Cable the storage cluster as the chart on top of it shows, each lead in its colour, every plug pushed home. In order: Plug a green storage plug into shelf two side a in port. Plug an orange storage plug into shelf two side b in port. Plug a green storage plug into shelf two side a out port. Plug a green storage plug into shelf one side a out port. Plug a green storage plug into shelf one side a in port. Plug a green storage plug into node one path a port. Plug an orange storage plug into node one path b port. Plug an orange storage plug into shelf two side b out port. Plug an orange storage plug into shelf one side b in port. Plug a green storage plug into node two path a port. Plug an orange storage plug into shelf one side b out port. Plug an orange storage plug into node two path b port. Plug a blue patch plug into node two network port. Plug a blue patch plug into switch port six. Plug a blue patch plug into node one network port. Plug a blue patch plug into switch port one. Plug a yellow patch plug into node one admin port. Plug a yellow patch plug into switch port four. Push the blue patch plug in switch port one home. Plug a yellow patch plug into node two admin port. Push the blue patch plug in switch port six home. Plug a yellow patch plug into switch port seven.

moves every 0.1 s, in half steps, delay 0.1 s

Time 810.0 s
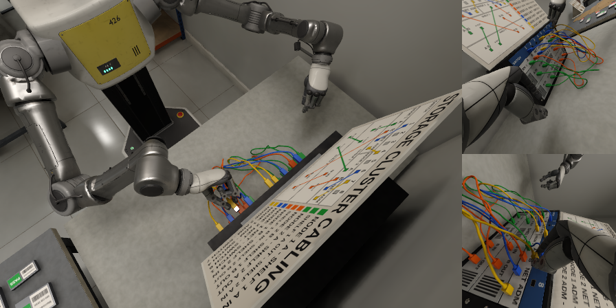C568 R497673283550568447575497566002t516537635i517562636m507549568r488547560e379681291 L564692374492597476511525596014t515471634i517429636m507453580r489457571e522681473

Rt502518494
R498496500502500502500t502518494
R500496498504500506500t502518494e514494502
R502496494506502508500t502518494e518488500
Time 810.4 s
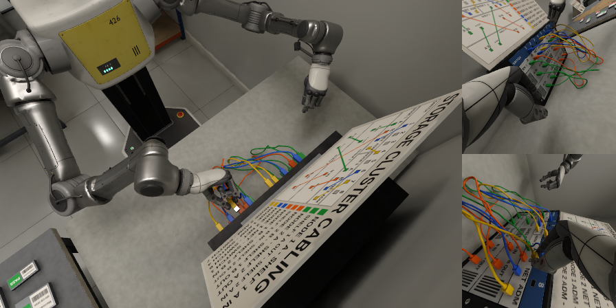C568 R497673283549569447575497566002t516537635i517562636m507549568r488547560e380680291 L564692374492597476511525596014t515471634i517429636m507453580r489457571e522681473

R502494494508502508500t502518494
R502494492506500506500t502518494
R504496490t502518494
R506498488t502518494
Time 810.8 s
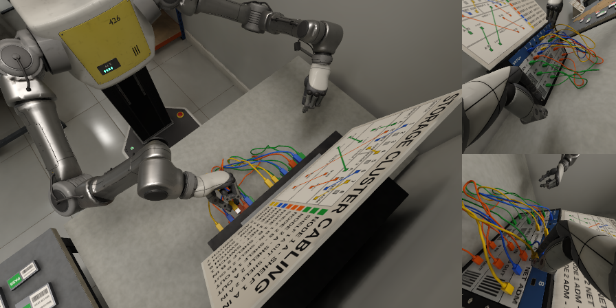C568 R498673281545574451575498566002t516537635i517562636m507549568r488547560e383678290 L564692374492597476511525596014t515471634i517429636m507453580r489457571e522681473

R508498490t502518494
R504500494t502518494
R500500496500502500500t502518494
Rt502522492i504477490
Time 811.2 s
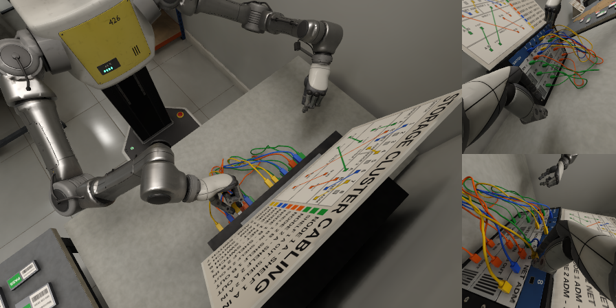C568 R500673279545574451575498566002t516538635i517562636m507549568r488547560e384676290 L564692374492597476511525596014t515471634i517429636m507453580r489457571e522681473

Rt503525490i505474488
R498498498t504528488i505470486
Rt504532486i501468483
Rt505535484i506465482
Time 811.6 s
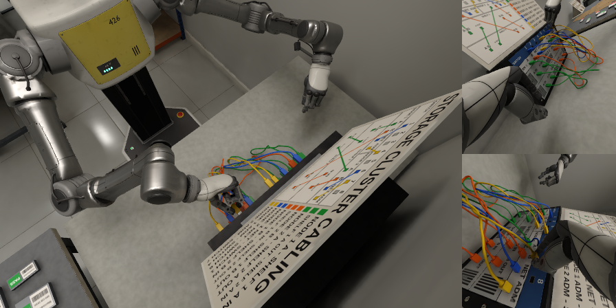C568 R500673279545574450576498565001t516538635i518561636m507549568r488547560e384676290 L564692374492597476511525596014t515471634i517429636m507453580r489457571e522681473

Rt505536483i507464481
Rt506536483
Rt505536483
Rt505536483
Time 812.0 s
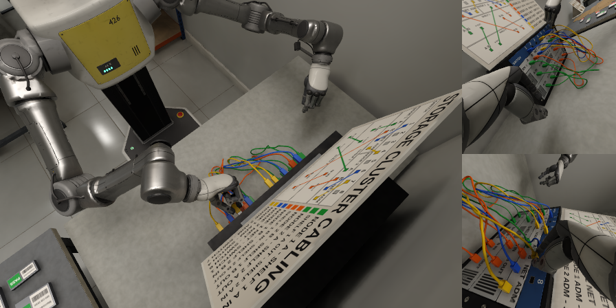C568 R500673279545574450576498565001t516538634i517561636m507549568r488547560e384676290 L564692374492597476511525596014t515471634i517429636m507453580r489457571e522681473

Rt505536483
R500500496t505536483
R502500490t505536483
R504502488t505536483
R506502486t505536483
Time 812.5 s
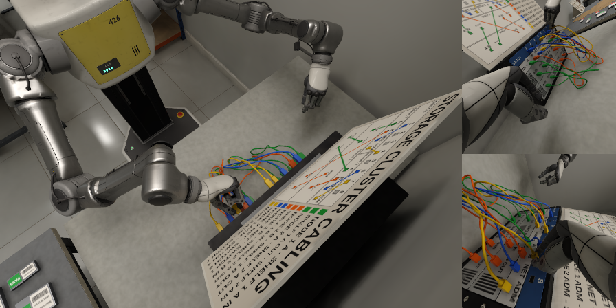C568 R501673279545574450576498565001t516538634i517561636m507549568r488547560e385676290 L564692374492597476511525596014t515471634i517429636m507453580r489457571e522681473

R504502486t505536483
Rt505536483
Rt505535483
Rt505535483
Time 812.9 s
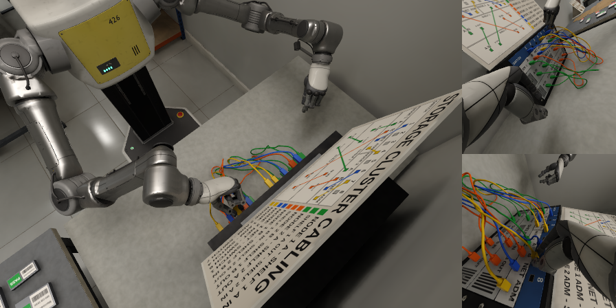C568 R501673278545574451576498566001t517538634i517562636m507549568r488547560e385675290 L564692374492597476511525596014t515471634i517429636m507453580r489457571e522681472

Rt505535483
R502502490500500500500t505535483i507463480
R506502486t505535483
R506502486t505535484
Rt504535483
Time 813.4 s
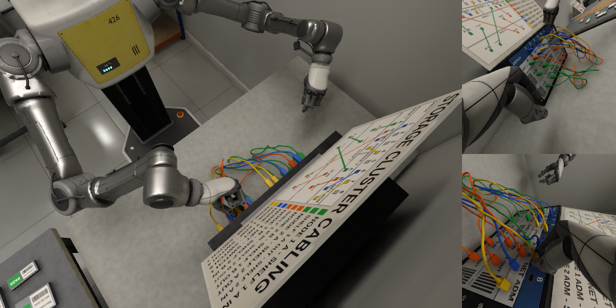C568 R501673277545575451575498566000t517539634i518562636m507549568r488547560e385675290 L564692374492597476511525596014t515471634i517429636m507453580r489457571e522681472

Rt505535483
Rt505535483
Rt505535483
R506504486t505535483
R508506484t504535483
R508506482t504535483
Rt504535484
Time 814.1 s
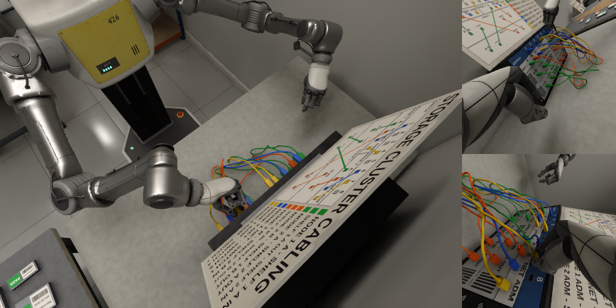C568 R502673277545575451575498566000t517539634i518562636m507549568r488547560e386675290 L564692374492597476511525596014t515471634i517429636m507453580r489457571e522681472

Rt504535484
Rt504535484
Rt504535484
R504504490t504535484
R496500500t504535484
R494498504t504535483
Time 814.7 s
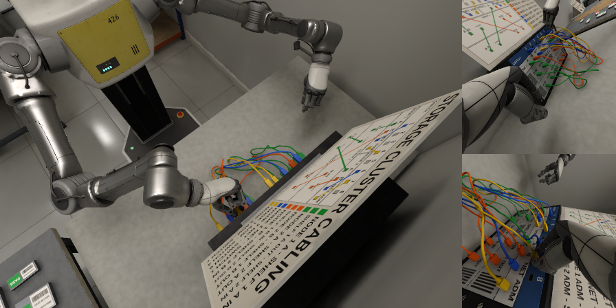C568 R502673277545575451575498566001t517538634i518561636m507549568r488547560e385675290 L564692374492597476511525596014t515471634i517429636m507453580r489457571e522681472

Rt505535483
Rt505536483
Rt505536483
Rt504532486i506467483
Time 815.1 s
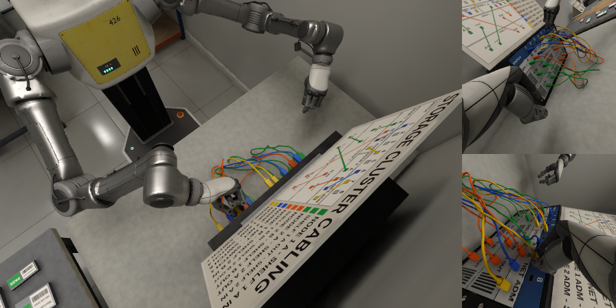C568 R501673278545575451576498565001t517538634i518561636m507549568r488547560e385675290 L564692374492597476511525596014t515471634i517429636m507453580r489457571e522681472

Rt502524491i504474489m500500499r500500499
R494498502t502518494i503481492
Rt502518494i503481493
R494496502t502520493i503479491
Rt503524491i504475489
Rt503527489i505472487
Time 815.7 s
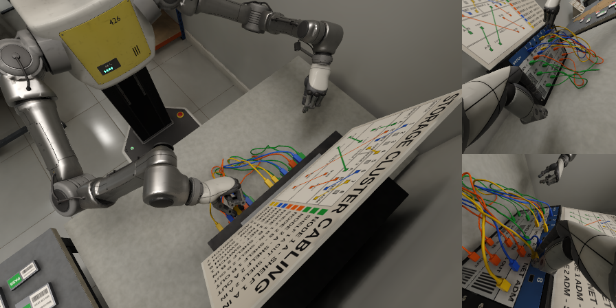C568 R501673278545574451575498566002t516537635i517562636m507549567r488547559e385675290 L564692374492597476511525596014t515471634i517429636m507453580r489457571e522681473

Rt503530487i506469485m500500501r500500501
Rt502523491i504477490
Rt500507498i500493498m499500500r501500500
Rt500499500i500501500m500500499r500500499
Rt500499500
Rt500499500
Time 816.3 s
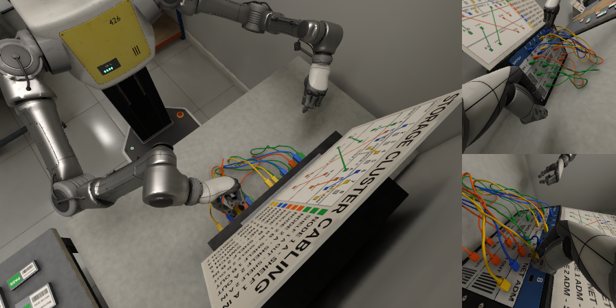C568 R501673278545574451575498566004t516536635i517564637m507549567r489547559e385675290 L564692374492597476511525596014t515471634i517429636m507453580r489457571e522681473

Rt500499500i500500499
Rt499497500i499502499
Rt499495500i499506499m500500503r500498504
Rt500497500i499506499m500499504r501497507
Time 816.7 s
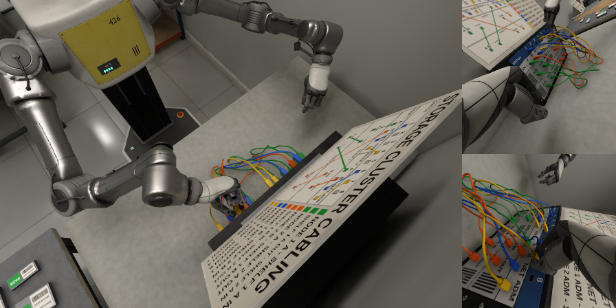C568 R501673278545574451576498566007t516534635i517565636m507549567r488547559e385675290 L564692374492597476511525596014t515471634i517429636m507453580r489457571e522681473

Rt500499500i500503500m500498509r501498508
R494496504t500501500i500499500m500499505r501498507
R484484514m500498505r500499505
R472474524m500499504
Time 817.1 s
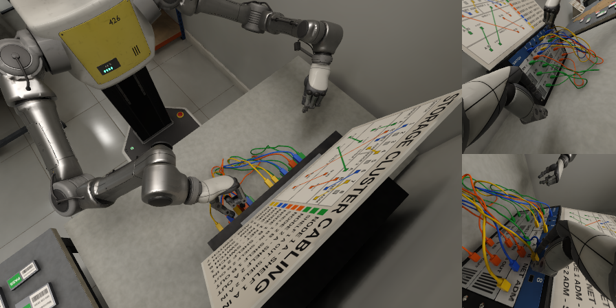C568 R500672279545575451576498565010t516532635i516569636m507547574r490544568e385675290 L564692374492597476511525596014t515471634i517429636m507453580r489457571e522681473

R458468531502502500500r500500502
R446472525506506502500
R428492499516514506500m499501502
R412516469524522510500e446518495
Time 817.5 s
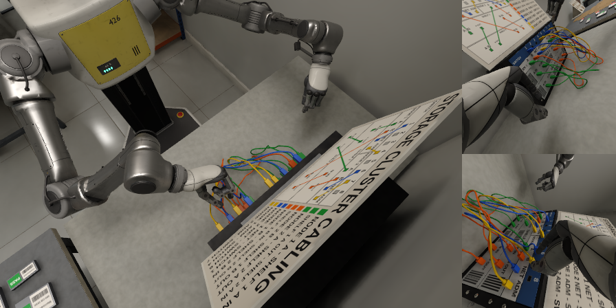C568 R489667283541578452579496561008t516533635i517568636m507546578r489543571e378676287 L564692374492597476511525596014t515471634i517429636m507453580r489457571e522681473

R397530451530526512500e432526497
R387536446534530510500m500501501
R383538442536530507500
R383538440536530505500
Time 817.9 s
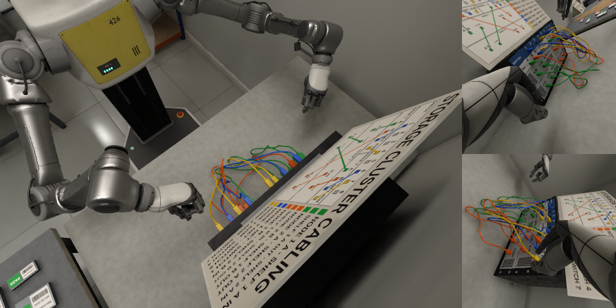C568 R468674274529588463589490544009t516533635i517568636m507547579r490543571e365681287 L564692374492597476511525596014t515471634i517429636m507453580r489457571e522681473

R381538442536530503500
R381540442536528501500e410524519
R381540440536528499500e414524525
R383540442536526497500e416518527
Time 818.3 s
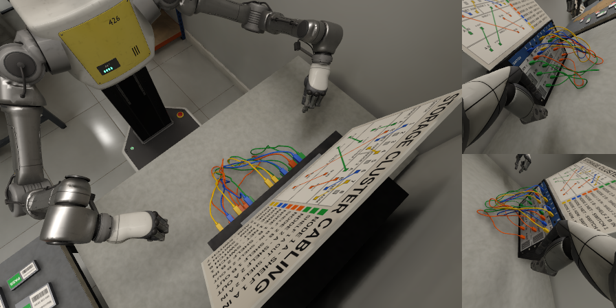C568 R440684261522597486597481517009t516533635i517568635m507547580r490543571e339687292 L564692374492597476511525596014t515471634i517429636m507453580r489457571e522681473

R391536448532524496500e424514527
R403532453526522496500e440512525
R429524465520516498500
R456514479512510498500
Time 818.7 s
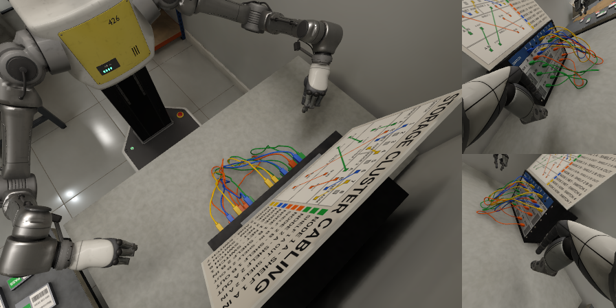C568 R421690252524597501597476499009t516533635i517568635m507547580r490543571e327690296 L564692374492597476511525596014t515471634i517429636m507453580r489457571e522681473

R478506490
hold
R500498502500500500500
R500498502
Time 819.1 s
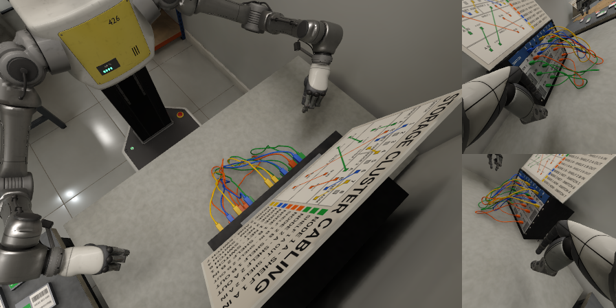C568 R417692250525597504597475495009t516533635i517568635m507547580r490543571e323690298 L564692374492597476511525596014t515471634i517429636m507453580r489457571e522681473

R496496502t500499500i500502500 L498496504t500501500i500498500
R488492508t499496500i499505500 L494492512t499505500i499495500
R480488514t499492500i500508500 L488486522t499508500i500491500
R474484516t499490499i500511500 L486482528t498511500i499489500
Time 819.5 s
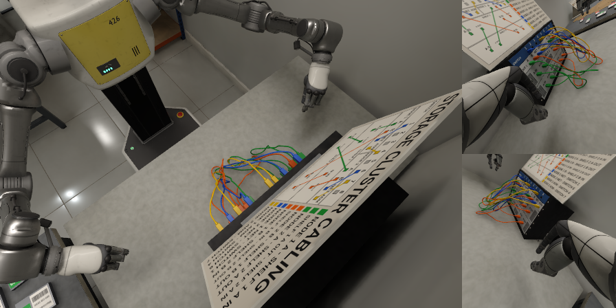C568 R416691251525597504597475495012t515531635i516571635m507547580r490543571e322690298 L564691375492597476511524596018t515473634i516426636m507453580r489457571e522681473

R472482516t498489499i500511500 L486482528t498511500i500489500
R474482516t498489500i499512500 L486484528t499509500i500491500
R474484516t499490500i500509500 L488482528
R476486516i500506500 L488484526
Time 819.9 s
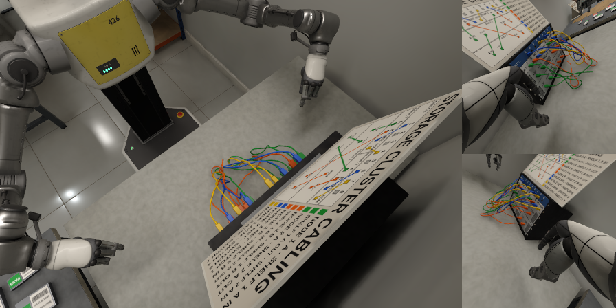C568 R410687254525597503597475495032t513518634i516585636m507547580r490543571e317689300 L561688381493597476511525596036t513485634i516413636m506453580r489457571e521680479

R480488512 L490486520
R488492506 L494492512
hold
hold
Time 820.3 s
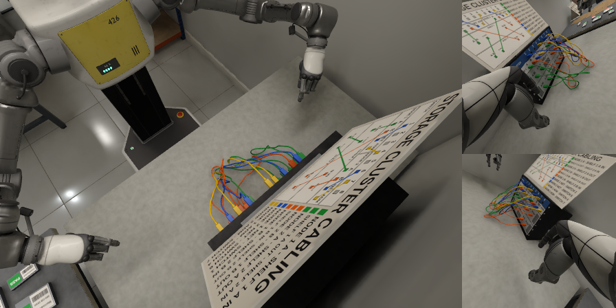C568 R407686256525597504597475495039t512513634i516589636m507547580r490543571e314689301 L560686385493597476511525596038t512486634i516412636m506453580r489457571e520679483

R498498502
hold
R498498502
hold
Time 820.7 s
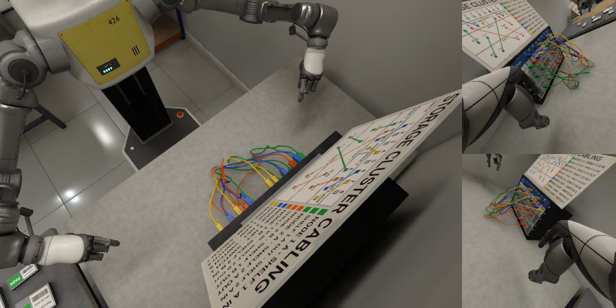C568 R407686256525597504597475495039t512513634i516589636m507547580r490543571e314689301 L560686385492597476511525596038t512486634i516412636m506453580r489457571e520679483

hold
hold
hold
hold
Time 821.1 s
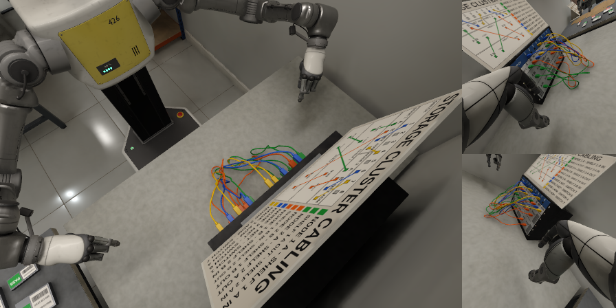C568 R407686256525597504597475495039t512513634i516589636m507547580r490543571e314689301 L560686385492597476511525596038t512486634i516412636m506453580r489457571e520679483

hold
hold
hold
hold
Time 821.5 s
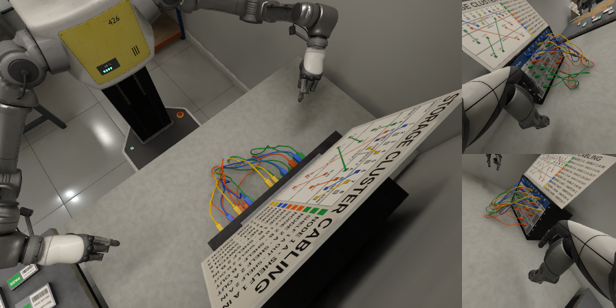C568 R407686256525597504597475495039t512513634i516589636m507547580r490543571e314689301 L560686385492597476511525596038t512486634i516412636m506453580r489457571e520679483

done
